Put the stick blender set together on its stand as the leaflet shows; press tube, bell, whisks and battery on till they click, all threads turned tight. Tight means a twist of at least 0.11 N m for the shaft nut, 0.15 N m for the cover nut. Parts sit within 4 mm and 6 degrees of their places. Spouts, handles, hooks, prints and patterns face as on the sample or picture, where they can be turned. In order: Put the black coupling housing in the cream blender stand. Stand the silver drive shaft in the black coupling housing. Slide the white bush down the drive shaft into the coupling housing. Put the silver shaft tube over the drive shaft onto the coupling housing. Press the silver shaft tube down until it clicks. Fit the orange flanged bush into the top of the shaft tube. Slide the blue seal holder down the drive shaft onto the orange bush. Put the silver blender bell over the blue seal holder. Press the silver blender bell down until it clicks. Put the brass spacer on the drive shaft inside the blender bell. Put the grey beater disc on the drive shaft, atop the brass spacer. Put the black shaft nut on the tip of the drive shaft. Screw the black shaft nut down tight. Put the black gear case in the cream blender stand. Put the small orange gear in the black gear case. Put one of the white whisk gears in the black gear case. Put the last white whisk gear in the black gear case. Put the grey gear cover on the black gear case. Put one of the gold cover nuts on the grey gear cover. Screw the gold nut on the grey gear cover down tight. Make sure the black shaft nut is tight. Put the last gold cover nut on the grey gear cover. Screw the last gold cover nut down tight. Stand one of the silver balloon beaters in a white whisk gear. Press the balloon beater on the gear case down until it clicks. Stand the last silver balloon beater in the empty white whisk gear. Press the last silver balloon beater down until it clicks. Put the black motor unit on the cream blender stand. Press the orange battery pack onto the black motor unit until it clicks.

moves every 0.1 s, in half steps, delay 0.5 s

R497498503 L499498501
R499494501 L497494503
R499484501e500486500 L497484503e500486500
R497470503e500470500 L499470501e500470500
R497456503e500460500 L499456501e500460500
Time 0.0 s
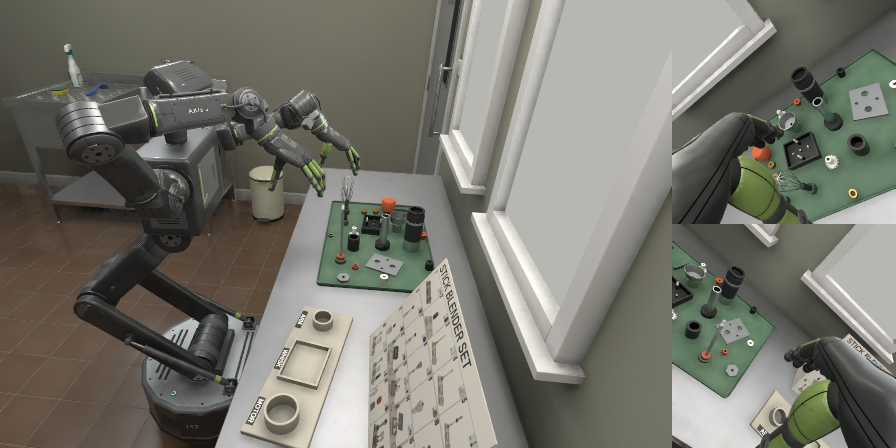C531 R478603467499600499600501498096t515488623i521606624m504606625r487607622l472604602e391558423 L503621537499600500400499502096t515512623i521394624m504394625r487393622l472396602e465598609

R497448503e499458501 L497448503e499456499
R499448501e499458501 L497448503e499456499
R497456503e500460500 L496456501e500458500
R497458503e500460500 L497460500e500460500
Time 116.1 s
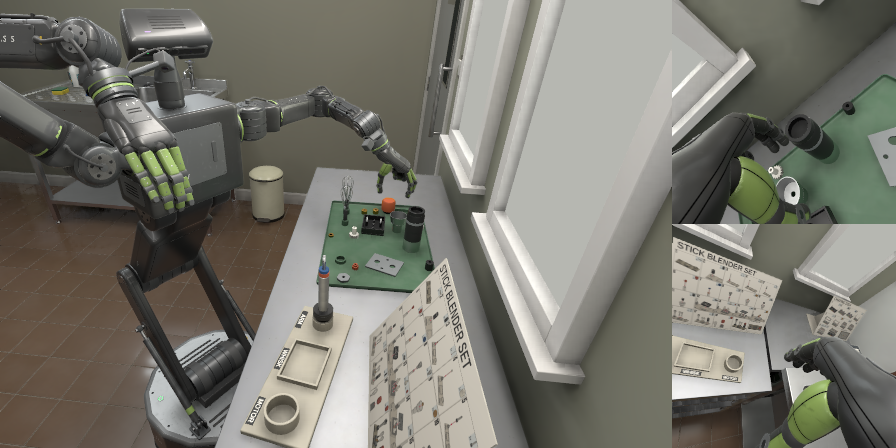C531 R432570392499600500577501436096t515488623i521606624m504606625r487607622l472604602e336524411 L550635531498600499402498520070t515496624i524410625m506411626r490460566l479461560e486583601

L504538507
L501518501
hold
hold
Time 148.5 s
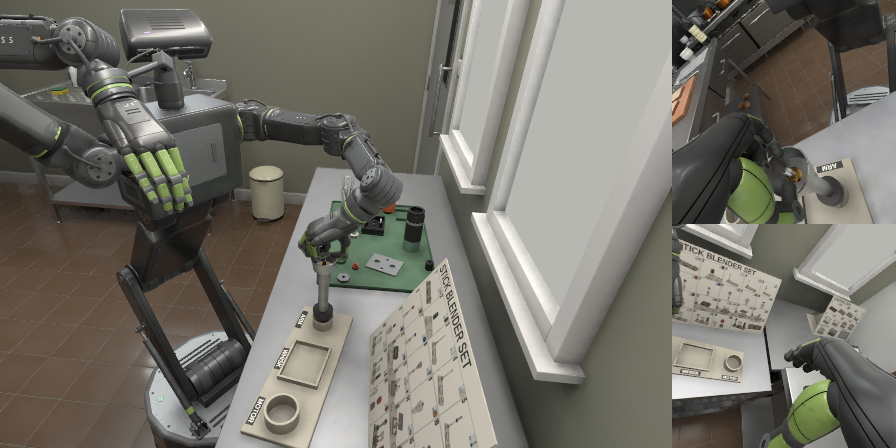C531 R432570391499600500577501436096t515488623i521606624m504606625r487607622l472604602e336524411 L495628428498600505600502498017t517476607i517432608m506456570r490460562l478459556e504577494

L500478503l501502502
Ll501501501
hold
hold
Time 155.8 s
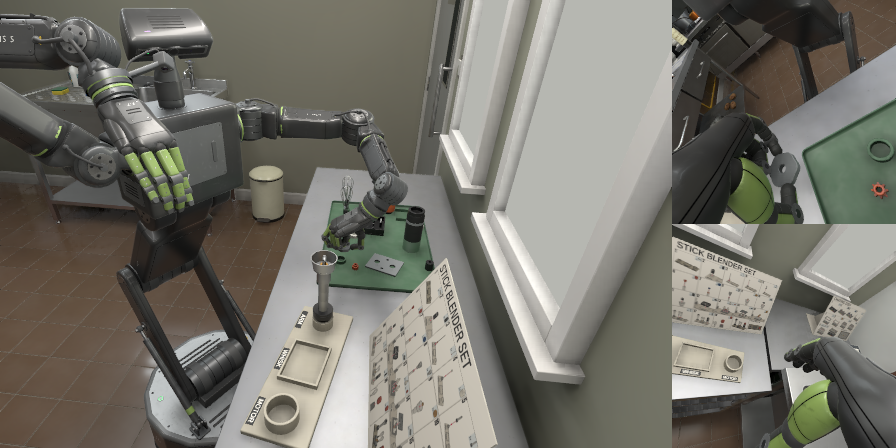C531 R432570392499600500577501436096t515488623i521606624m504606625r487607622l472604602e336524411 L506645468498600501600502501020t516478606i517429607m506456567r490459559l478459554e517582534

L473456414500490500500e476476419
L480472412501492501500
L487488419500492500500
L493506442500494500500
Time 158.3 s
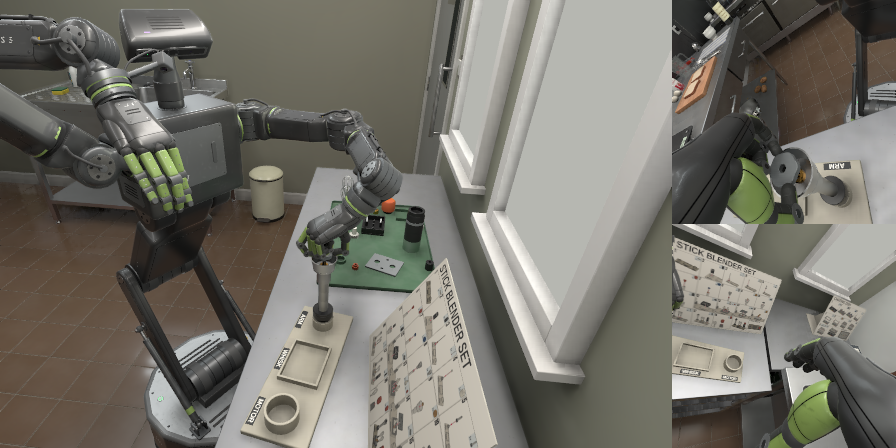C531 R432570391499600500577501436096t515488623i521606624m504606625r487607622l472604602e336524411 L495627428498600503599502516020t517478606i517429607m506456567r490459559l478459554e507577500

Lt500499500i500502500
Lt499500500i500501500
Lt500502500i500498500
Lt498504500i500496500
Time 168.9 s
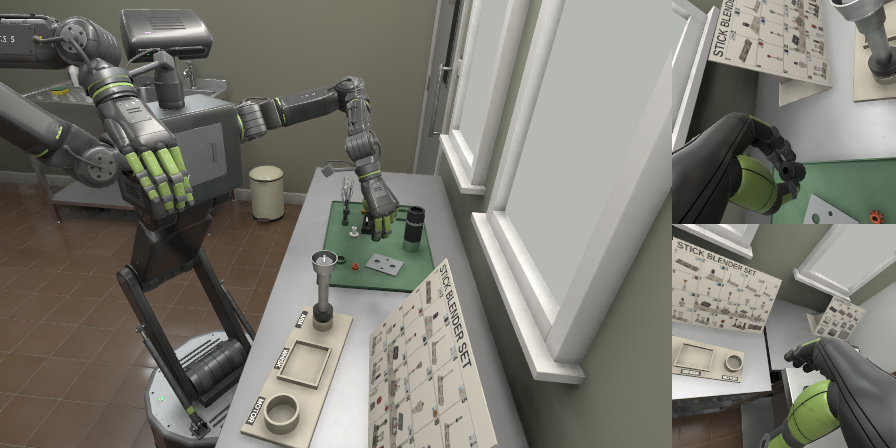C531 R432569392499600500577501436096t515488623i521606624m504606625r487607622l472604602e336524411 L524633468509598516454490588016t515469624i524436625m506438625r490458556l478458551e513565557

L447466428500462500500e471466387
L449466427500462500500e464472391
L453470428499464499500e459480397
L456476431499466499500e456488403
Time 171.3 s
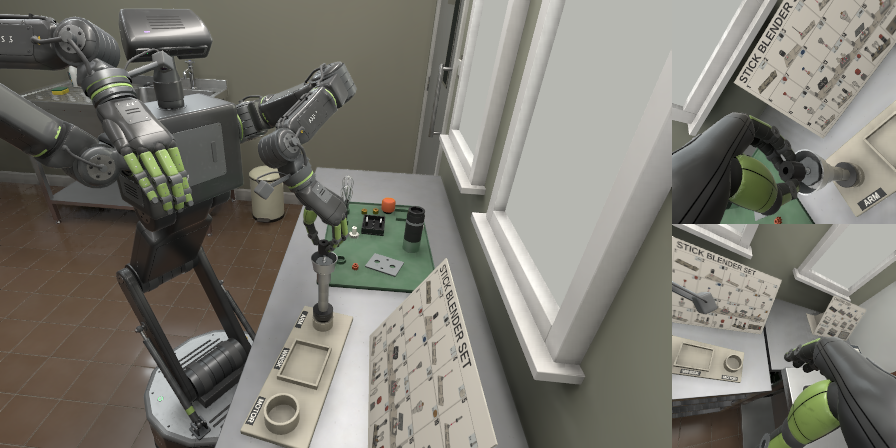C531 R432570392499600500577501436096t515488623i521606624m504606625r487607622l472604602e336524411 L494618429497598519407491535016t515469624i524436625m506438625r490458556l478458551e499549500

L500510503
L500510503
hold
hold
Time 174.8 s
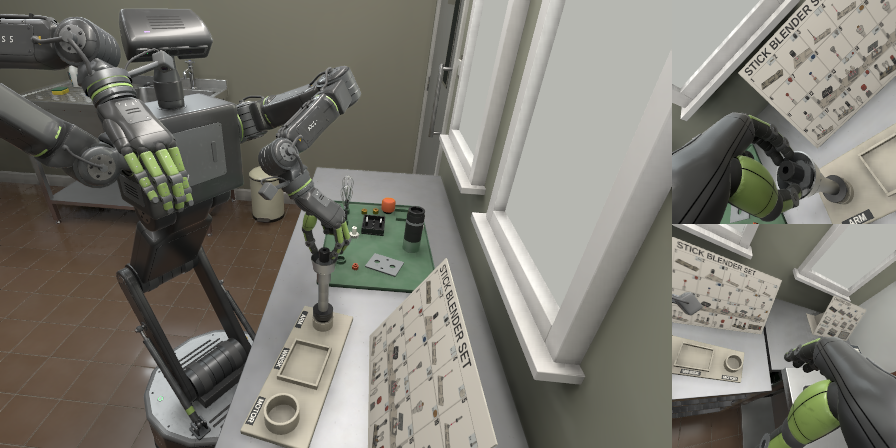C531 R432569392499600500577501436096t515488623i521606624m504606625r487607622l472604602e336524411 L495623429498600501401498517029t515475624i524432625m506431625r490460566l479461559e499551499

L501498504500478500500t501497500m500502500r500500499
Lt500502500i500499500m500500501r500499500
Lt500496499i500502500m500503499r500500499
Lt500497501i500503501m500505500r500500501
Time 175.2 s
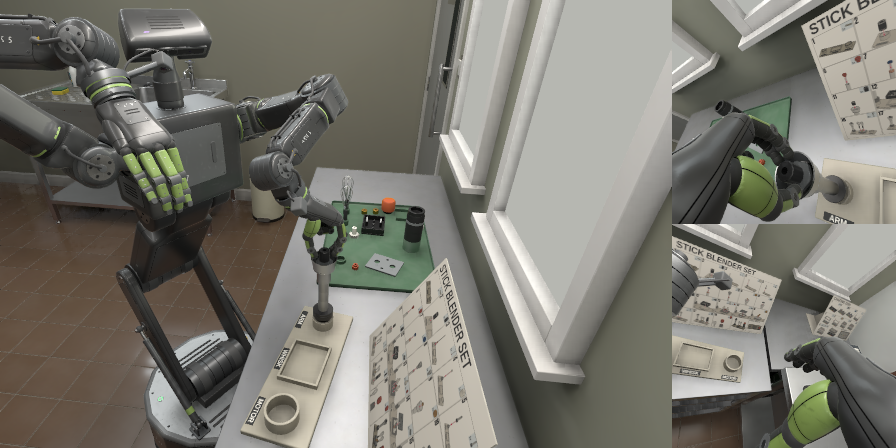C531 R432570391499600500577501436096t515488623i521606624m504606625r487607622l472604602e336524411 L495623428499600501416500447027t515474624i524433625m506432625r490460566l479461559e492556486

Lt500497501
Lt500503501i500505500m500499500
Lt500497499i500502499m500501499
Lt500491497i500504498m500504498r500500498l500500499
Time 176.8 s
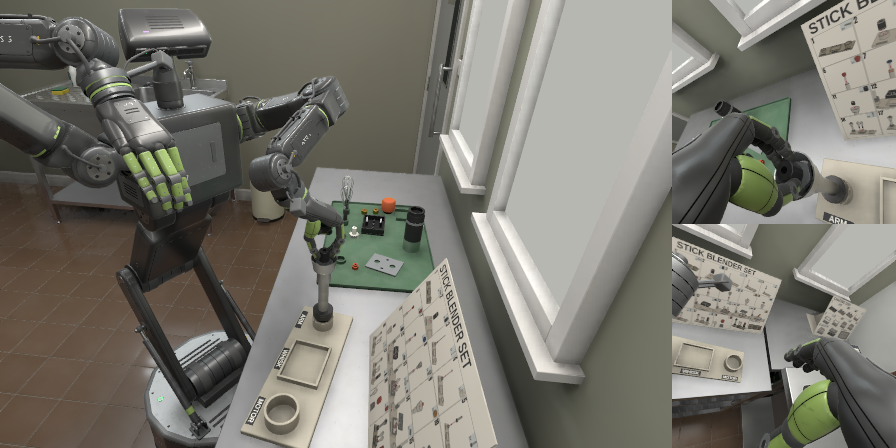C531 R432570392499600500577501436096t515488623i521606624m504606625r487607622l472604602e336524411 L495623429499600501402499478016t516469624i524438625m507438624r490460560l479460554e498554494

L499506504499594501500e533524572
L500506506500592500500
L500506506500584500500r500499499
L501504504499576501500
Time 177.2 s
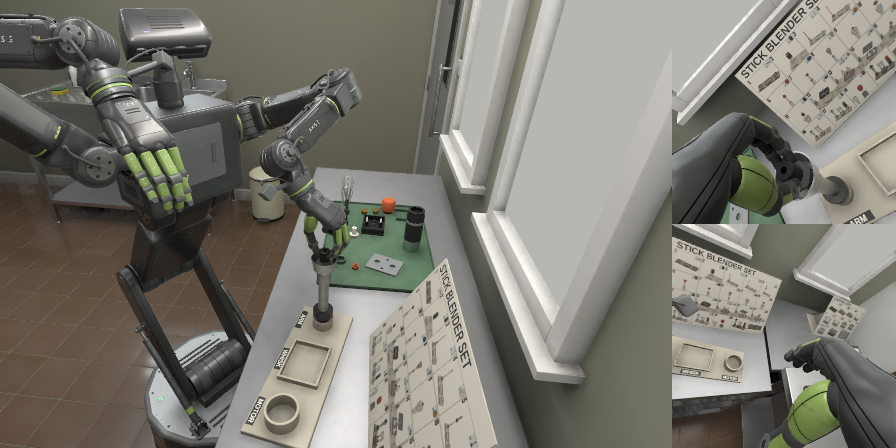C531 R432570392499600500577501436096t515488623i521606624m504606625r487607622l472604602e336524411 L495623429499600501412498547016t516469624i524438625m506438624r491460558l479460552e506554510

L501506504499570501500
L501506504500566500500
L500504503500568500500
L500506503500570500500
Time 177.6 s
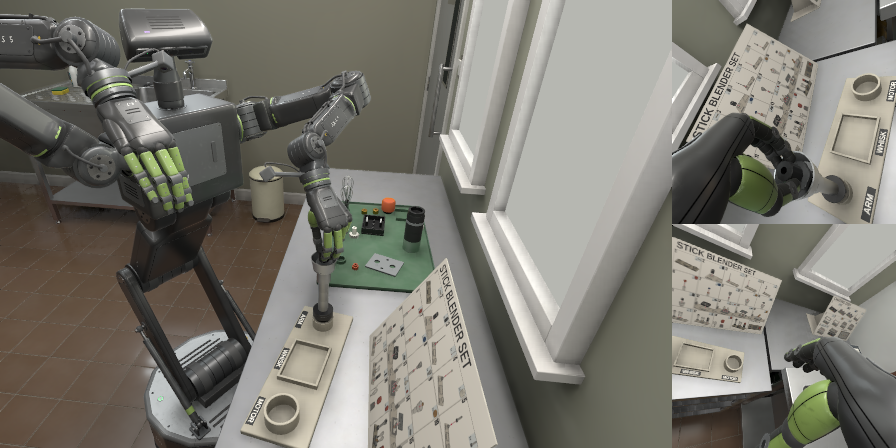C531 R432570392499600500577501436096t515488623i521606624m504606625r487607622l472604602e336524411 L494623429499600501461498592016t516469624i524438625m506438624r490459557l478459551e512559523

L500506503501576501500
L500506503501582501500e498546459
L500506503500588503500
L500506503500594500500
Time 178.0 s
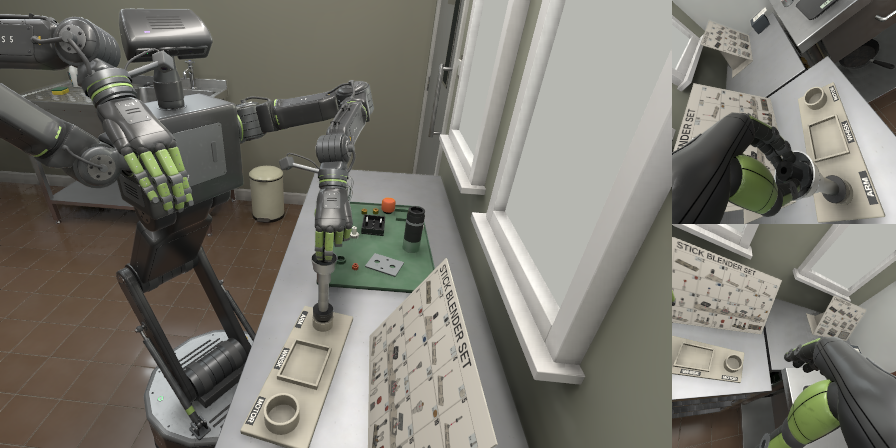C531 R432570392499600500577501436096t515488623i521606624m504606625r487607622l472604602e336524411 L495623429499600501512499599016t516469624i524438625m506438625r490458556l478459551e515567526

L499506501500594500500e473518414
L497506503501596501500
L499504504501596501500
L500504503500592500500
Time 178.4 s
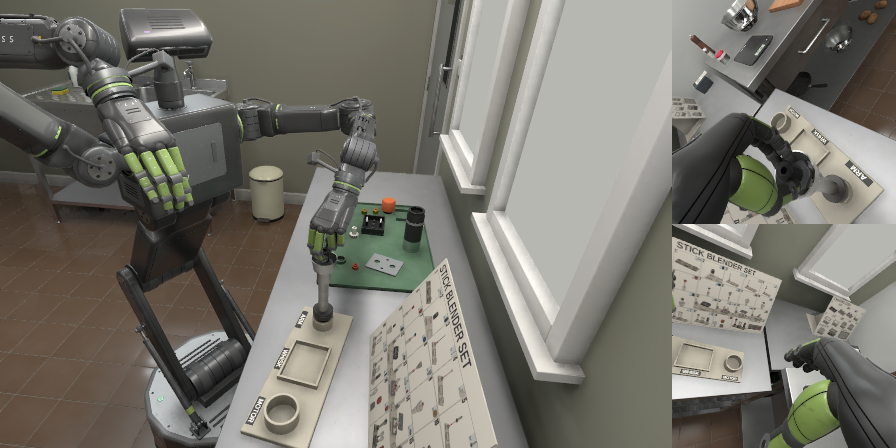C531 R432569392499600500577501436096t515488623i521606624m504606625r487607622l472604602e336524411 L495623429499600501564500576016t516469624i524438625m506438625r490458556l478459551e515577518

L500504503500570500500
L499504504501544499500t499489497i499504499m500505498r500499499
L499504504501522499500t500496499i500501500m500502499r500499500
Lt500501500i500499500m500499500r500501500
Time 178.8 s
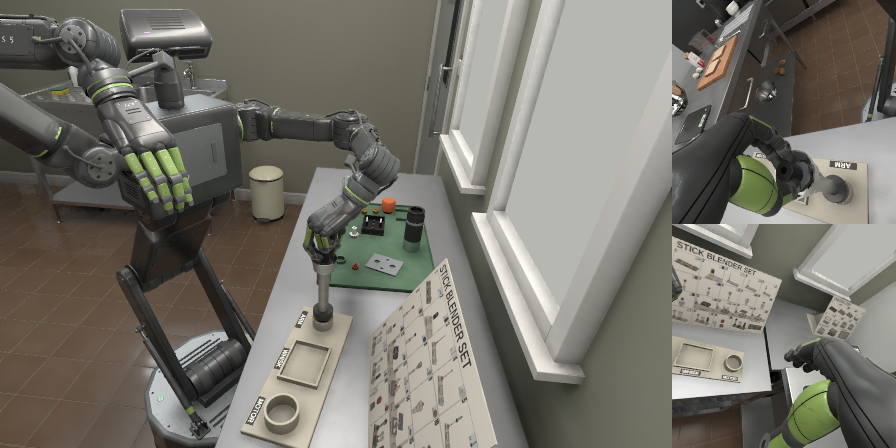C531 R432570392499600500577501436096t515488623i521606624m504606625r487607622l472604602e336524411 L495623429499600501599501516016t516469624i524438625m506438625r490458556l478459551e507580499

Lt500503500i500497500m500497500r500501500
L501504504t500504500i500496500m500496500
Li500497500
Lm500497500r500500502l500501501
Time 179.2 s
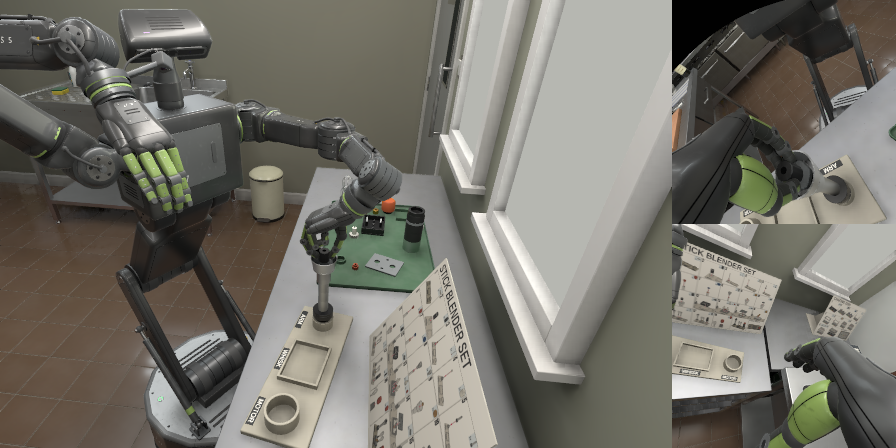C531 R432570391499600500577501436096t515488623i521606624m504606625r487607622l472604602e336524411 L495623429499600500596501472016t516469624i523438625m506438625r490458556l478459551e500579489

Lt500501500i500498500l500501503
L499496504500498500500m500498501r500501506l501503504
L499492504500486500500t499501501r500501504l501501505e507490513
L500488503500466500500
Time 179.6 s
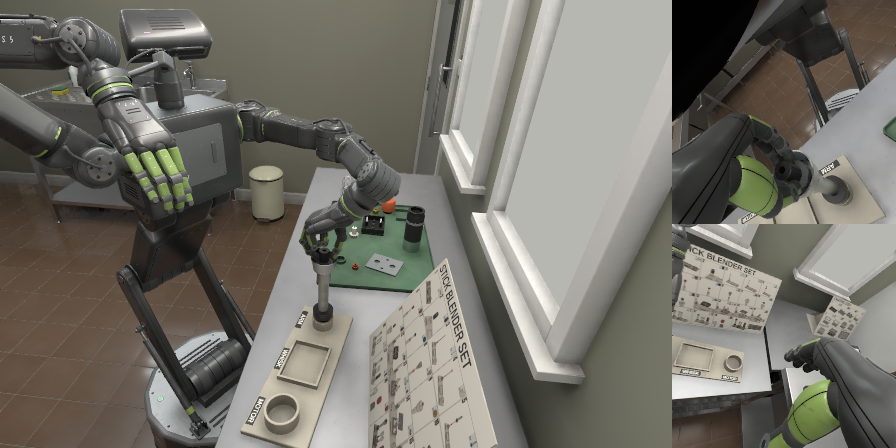C531 R432570392499600500577501436096t515488623i521606624m504606625r487607622l472604602e336524411 L495624429499600501596501471023t516473624i524434625m506434624r490459556l478459551e500580488

L501490504500438500500r500500502l500500502
L500494506500412500500i500499501r500500502l500500502
L500498506500400500500r500500502e551498602
L499498504497398500500r500500502l500500502
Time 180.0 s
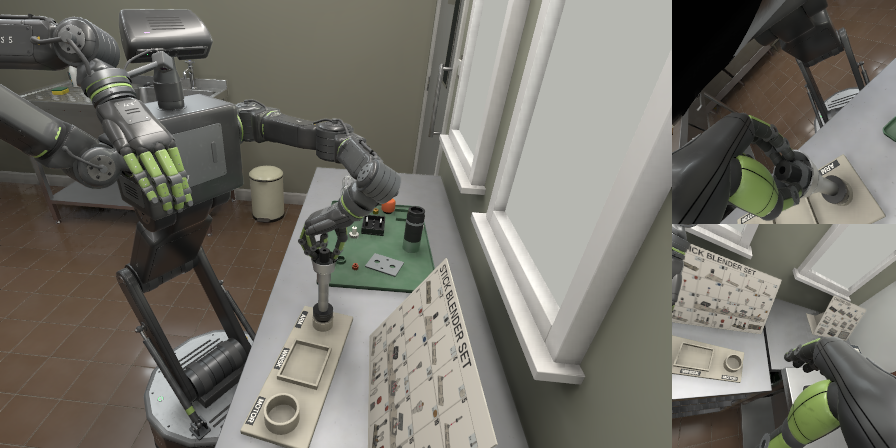C531 R432570392499600500577501436096t515488623i521606624m504606625r487607622l472604602e336525411 L495624429499600501596501473027t516474624i524432625m506432625r490459560l479461554e501579490

L497498503497398500500r500500502
L497500503499400501500r500500502e519468581
L499496501499406501500
L497496503499414501500
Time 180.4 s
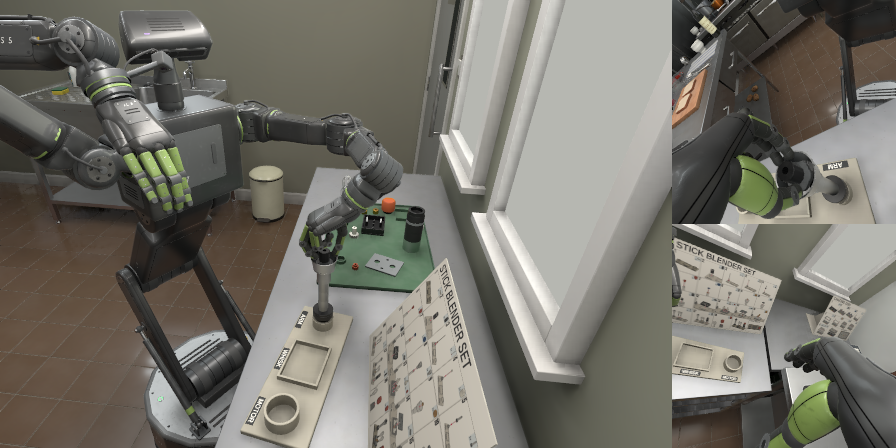C531 R432570392499600500577501436096t515488623i521606624m504606625r487607622l472604602e336524411 L495622429499600502597500524029t515475625i524431625m506431625r490460563l479461558e511579506

L496498501500420500500
L499498501500426500500e486438506
L499498501500428500500
L499498501500426500500
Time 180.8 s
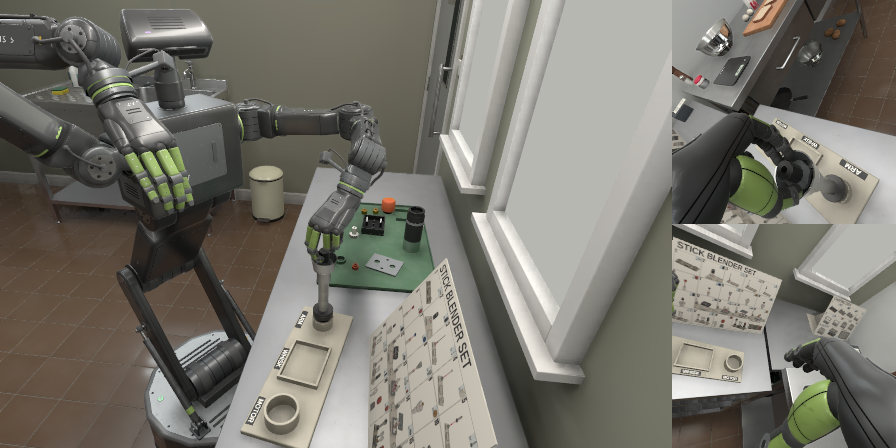C531 R432570392499600500577501436096t515488623i521606624m504606625r487607622l472604602e336524411 L495623429499600502554499584029t515475625i524431626m506431625r490460566l478461559e515572524

L497498500500420500500
L499496501500414500500
L499496501500408500500e470468439
L500498500500402500500
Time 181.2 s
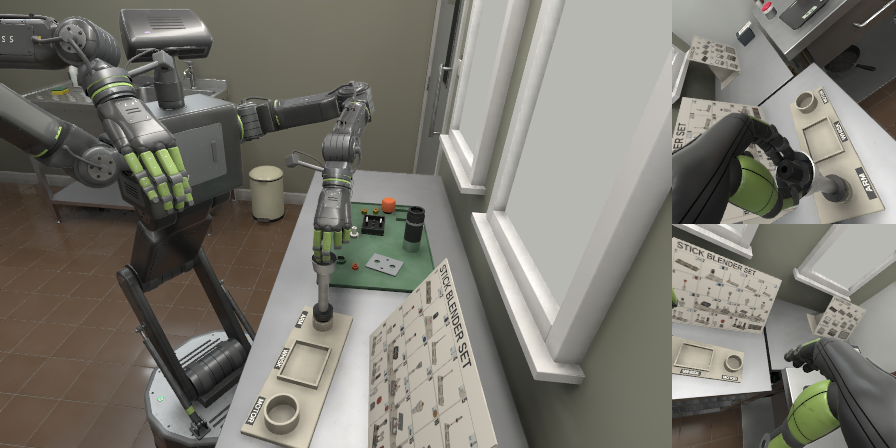C531 R432570392499600500577501436096t515488623i521606624m504606625r487607622l472604602e336524411 L495623429498600501499499600029t515475625i524431626m506431625r490460566l478461559e513559526

L500498500500398500500e456478414
L499498501500398500500
L499498501501398499500
L497500503501398499500e452510418
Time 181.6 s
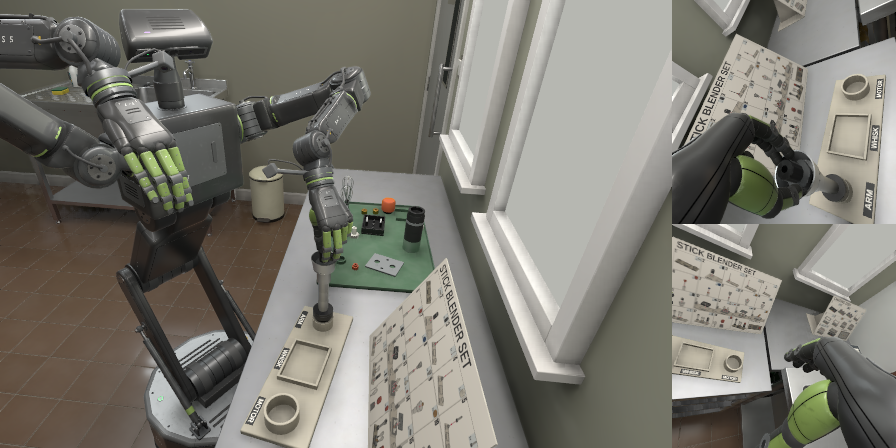C531 R432570392499600500577501436096t515488623i521606624m504606625r487607622l472604602e336524411 L495623429498600501442498581029t515475625i524431626m506431625r490460566l478461559e508552517

L497500503501398501500
L499498501500400500500t500498500i500502500
L497498503500424500500t500493498i500504499m500503499
L499498504500450500500t500498500i500502500m500503500e490530473
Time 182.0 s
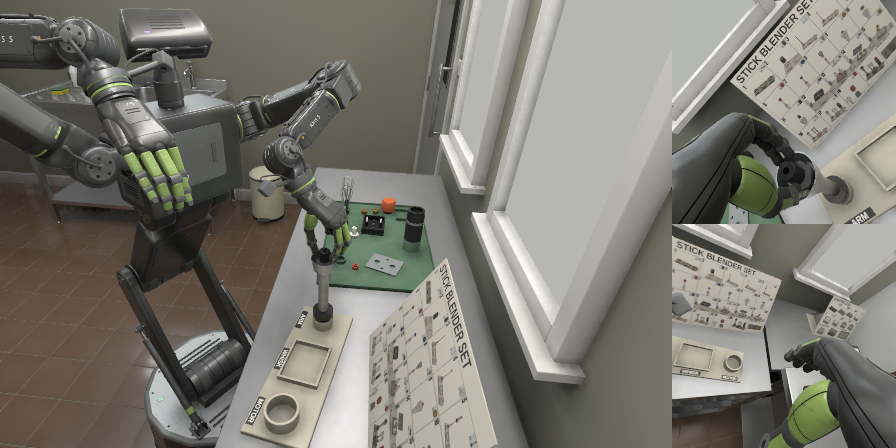C531 R432570391499600500577501436096t515488623i521606624m504606625r487607622l472604602e336524411 L495623429499600500402499518029t515475625i524431626m506431625r490460566l478461559e498549499

L500498506500476500500i500501500
hold
L500498503500500500500t500501500
hold
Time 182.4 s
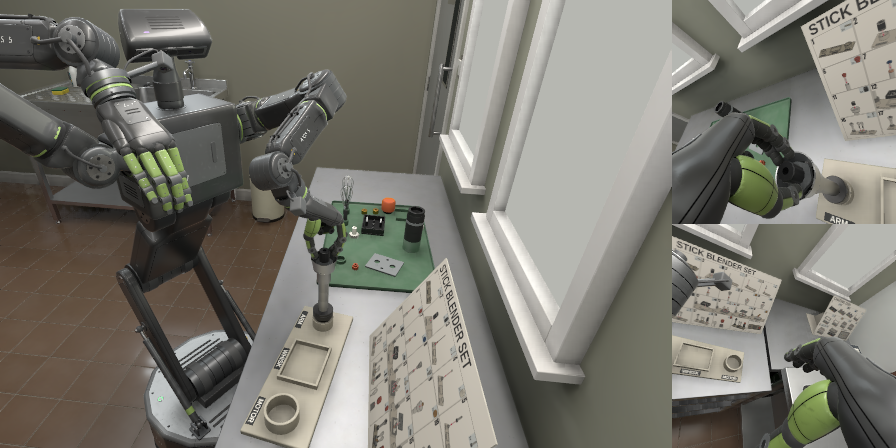C531 R432570391499600500577501436096t515488623i521606624m504606625r487607622l472604602e336524411 L495623429499600501415500447027t515474625i524432626m506431625r490460566l478461559e491554486

Lt500494500i500506500m501505500
hold
Li500506500m500505500
Lt501496499i500502499m500501499
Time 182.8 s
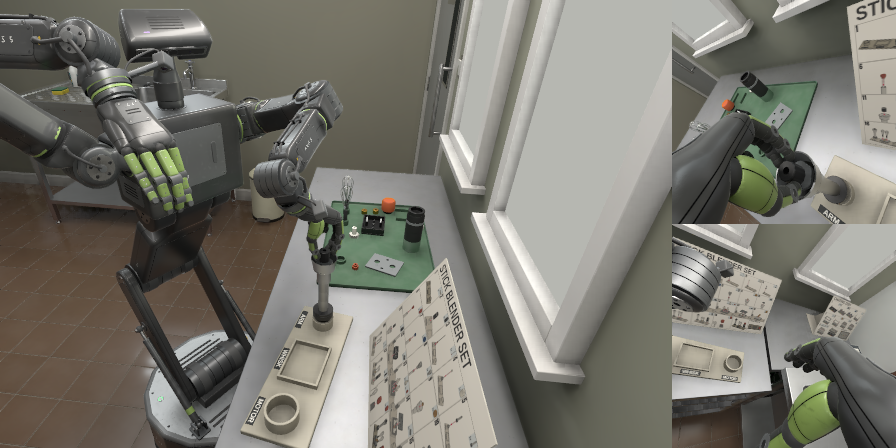C531 R432570392499600500577501436096t515488623i521606624m504606625r487607622l472604602e336524411 L495623429499600501424500434024t515472625i524434626m506434625r490460566l478461559e490557484

Lt501489497i499505498m499504498r500500498l501500499
Lt502483494i498507497m500506497r500500497l501500497
Li498508497m500507497
L500504503500512500500t502483495i498510497m500509497r500500497l501500497
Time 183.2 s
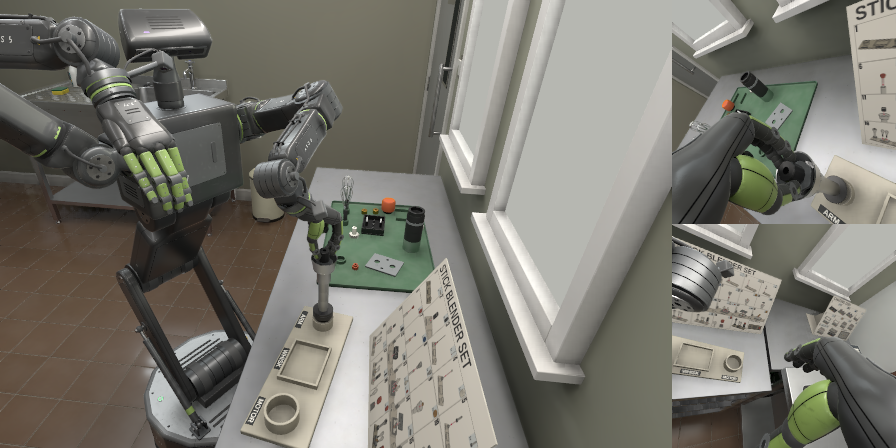C531 R432570391499600500577501436096t515488623i521606624m504606625r487607622l472604602e336524411 L495623429499600501424500435018t515470625i524437626m507437626r490460566l478461559e490557484

L500508503499528501500r500500497l501500498
L499508504499554501500t501484495l500500498
L499508504500580500500m500507497r500500497l500500498
L499508504501592501500
L499506504501596501500r500499497l500499498e538486564
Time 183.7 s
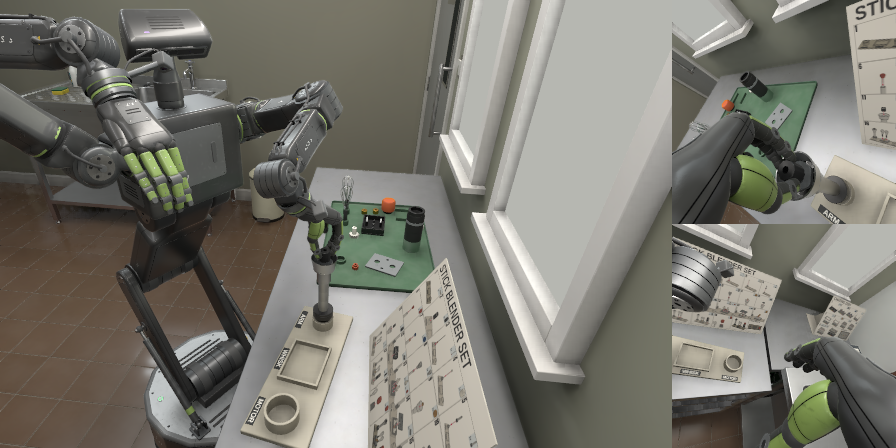C531 R432570391499600500577501436096t515488623i521606624m504606625r487607622l472604602e336524411 L495623429499600501424500435016t515468624i524437625m506438625r490460563l479461557e491557485

L499506504499596501500
L499508504499596501500
L499508504501596501500r499499499l500499499e543512576
L499508504501596501500e537514576
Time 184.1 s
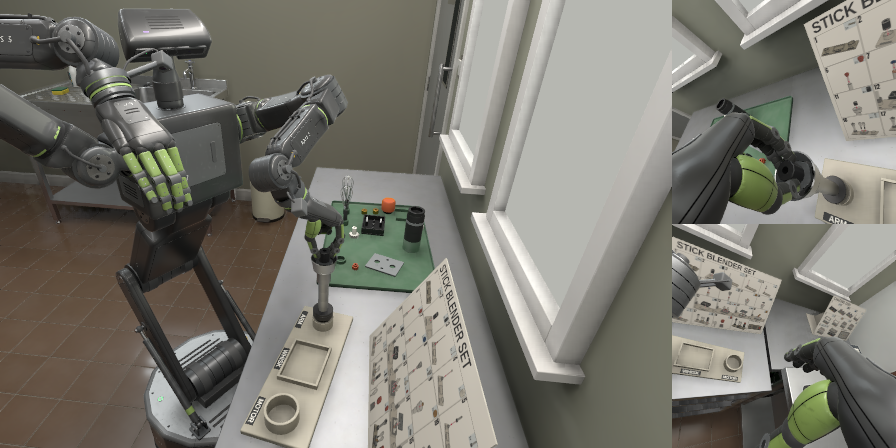C531 R432570392499600500577501436096t515488623i521606624m504606625r487607622l472604602e336524411 L495623429499600500403500476015t515469624i524438625m506439625r491460560l479461554e497553494

L499508504500594500500e534522573
L499508507499590501500r500499499l500499499e530530566
L500506506499584501500
L500506506500578500500
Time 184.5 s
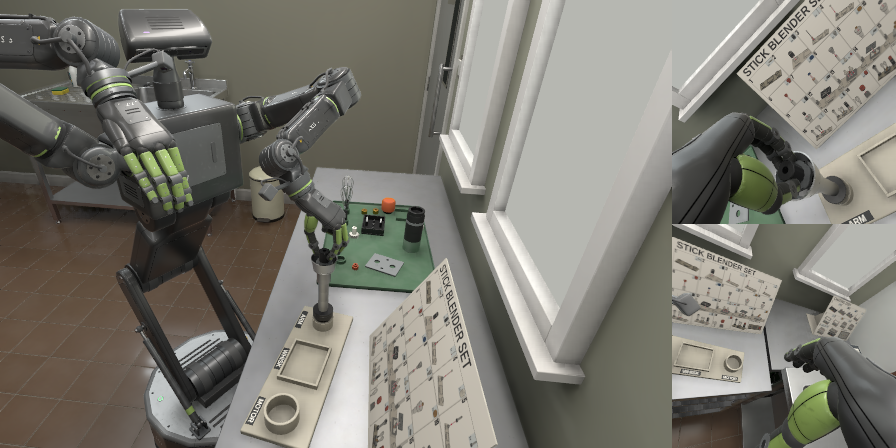C531 R432570392499600500577501436096t515488623i521606624m504606625r487607622l472604602e336524411 L495623429499600500411499545016t515469624i524438625m507439625r491459557l479460552e506553510

L499506504500572500500
L500506503500568503500
L500506503501568501500
L500506503500570500500
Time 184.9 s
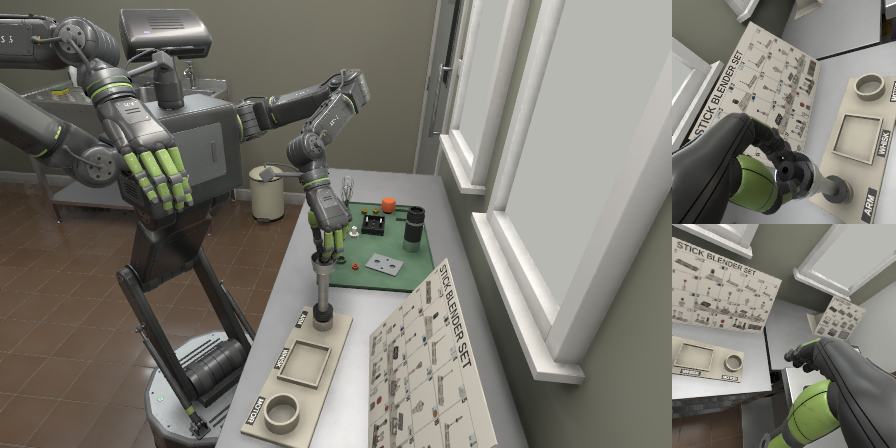C531 R432570392499600500577501436096t515488623i521606624m504606625r487607622l472604602e336524411 L495623429498600501459499591016t515469624i524438625m507439625r490458557l478459551e512558523

L499506504500574500500
L499506504500582500500
L500506503501588501500e491538443
L500506503501592501500
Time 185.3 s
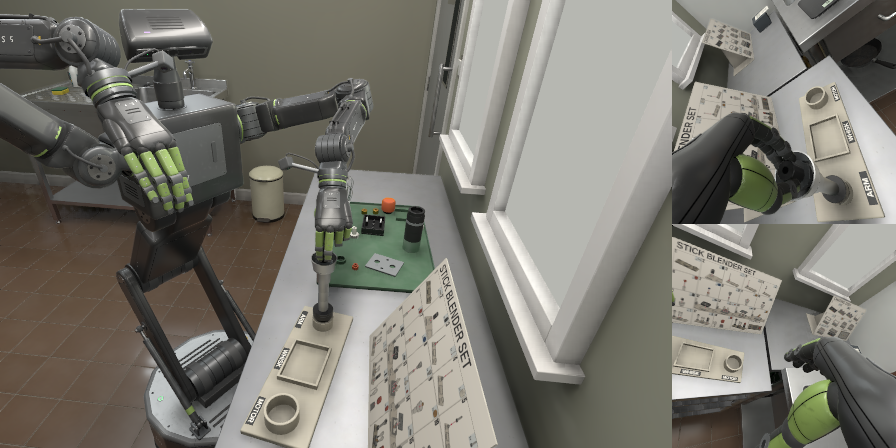C531 R432570392499600500577501436096t515488623i521606624m504606625r487607622l472604602e336524411 L495623429498600501511499599016t515469624i524438625m507439625r490458556l478458551e515566526

L499506501500596500500
L499506501500596500500
L497506503501596501500e453502403
L497506503501592501500
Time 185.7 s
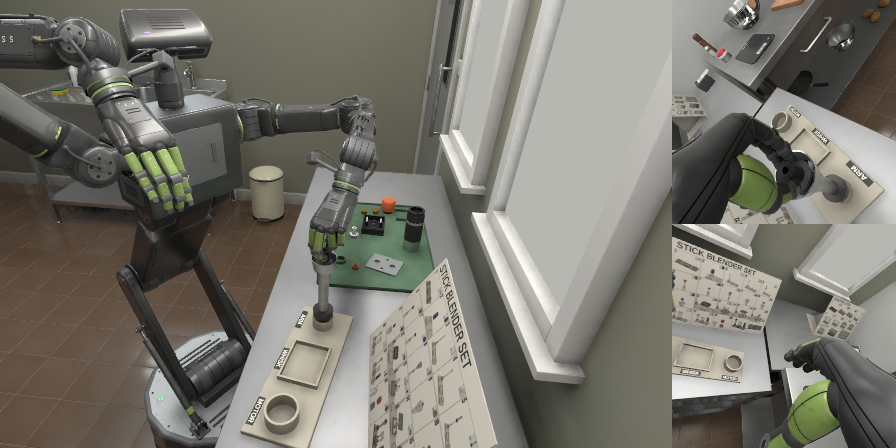C531 R432570392499600500577501436096t515488623i521606624m504606625r487607622l472604602e336524411 L495623429499600501563500577016t515469624i524438625m507438625r490458556l478458551e515576518

L497504503500572500500
L499504504500546500500t500486496i499507498m499505499
L501506504501524499500t500495499i500503500m500502500
Lt500501500i500499500m500499500
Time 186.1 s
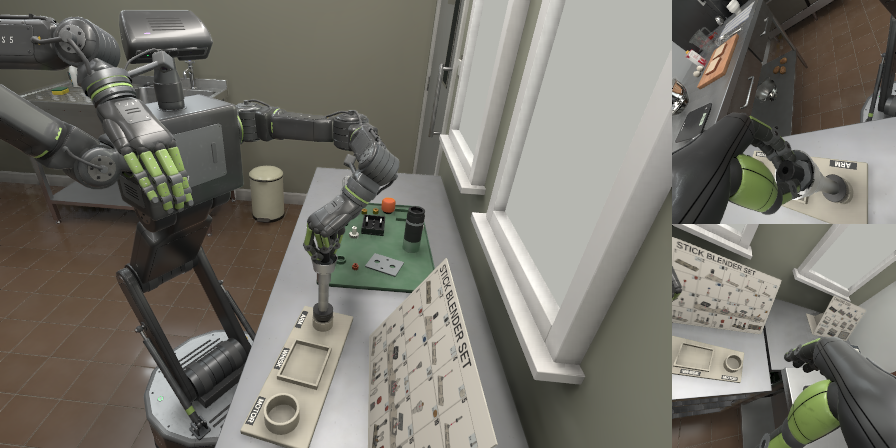C531 R432570392499600500577501436096t515488623i521606624m504606625r487607622l472604602e336524411 L495623429499600501598501518016t515469624i524438625m507438625r490458556l478458551e508579500

Lt500503500i500497500m501497500
Lt500505500i499495500m500495500
Lt500505500i500494500m500494500r500502503l500501501
L499498504i500496500r500502506l501502505
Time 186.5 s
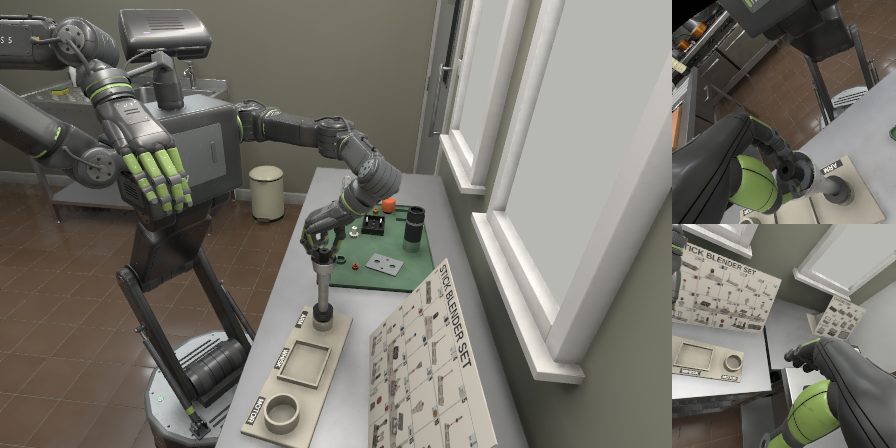C531 R432570391499600500577501436096t515488623i521606624m504606625r487607622l472604602e336524411 L495623428499600500596501473016t515469624i524438626m506438625r490458556l478458551e500579489

Lt500502500m500498500r500500505l500502504
L499496504r500500503l501502504
L500492503499488501500r500500502l501502503
L500488503500470500500r500500502l501501503
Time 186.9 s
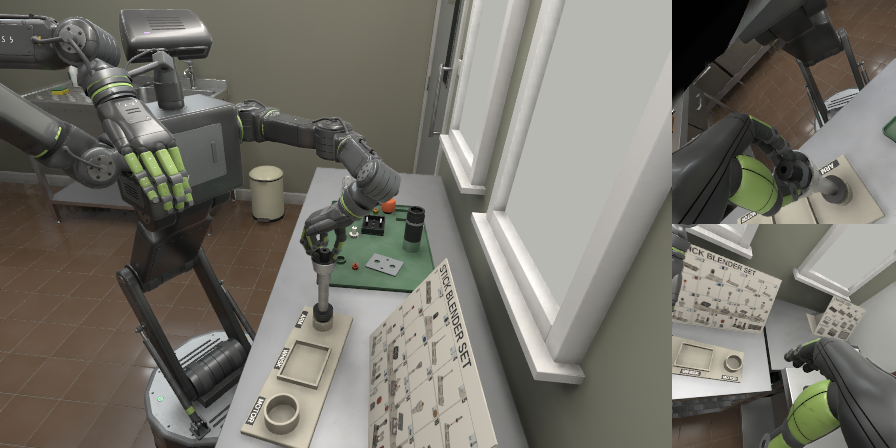C531 R432570392499600500577501436096t515488623i521606624m504606625r487607622l472604602e336524411 L495624429499600501596501471024t515473625i523434626m507434625r490458556l478458551e500579488

L500490506500440500500r500500502e540498559
L500494506500414500500r500500502e553496586
L500496506500400500500r500500502l500499501
L499498504499398501500
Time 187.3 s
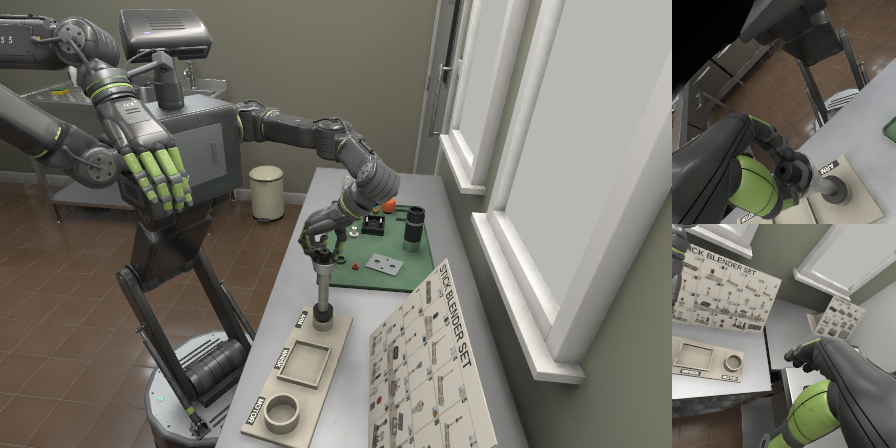C531 R432570392499600500577501436096t515488623i521606624m504606625r487607622l472604602e336524411 L495624429499600501596501472029t515475625i524431626m506431625r490459562l479461556e501579489

L499500504499398501500l500499501e531484596
L497498503497398500500l500500501
L497496503499406499500r500501501e509456565
L497496503499412501500
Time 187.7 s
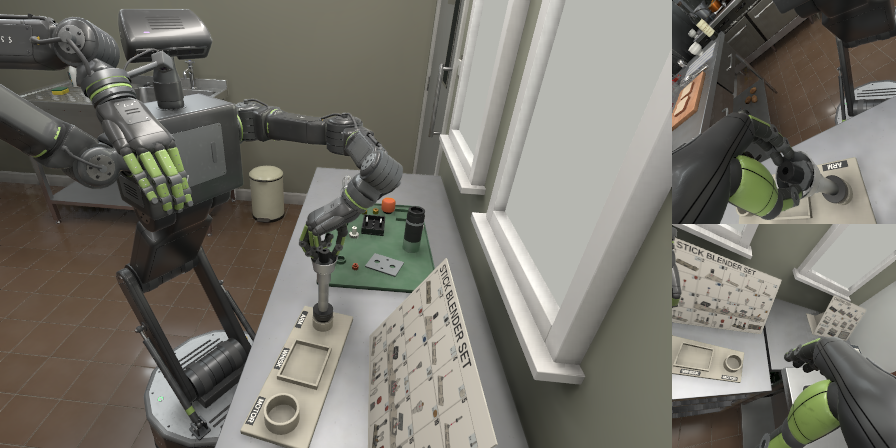C531 R432569392499600500577501436096t515488623i521606624m504606625r487607622l472604602e336524411 L495622429499600502598500522029t515475625i524431626m506431625r490459565l479462558e511578506

L499498501499420501500e492440523
L497498500499426501500
L497498500500428500500
L499498501500426500500
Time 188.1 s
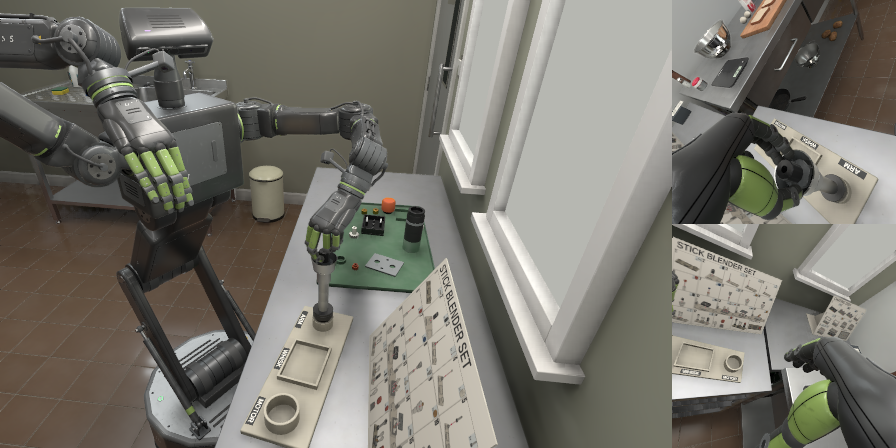C531 R432570392499600500577501436096t515488623i521606624m504606625r487607622l472604602e336524411 L495623429499600501555499583029t515475625i524431626m506431625r490459566l479461559e515572523

L500498503500420500500e486478469
L499498501500412500500
L499498501500404500500
L499498501500400500500
